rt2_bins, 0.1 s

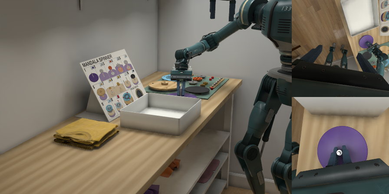R 476 -277 54, 28 37 -89, 80 -60 0, 14. L 508 50 477, 0 0 -100, 0 -100 0, 110. Base. Camera 1766 1499 668, -50 -82 -28, -86 52 0

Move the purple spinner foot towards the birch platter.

0 128 128 125 128 128 128 255 128 128 128 128 128 128 0 128 128 128
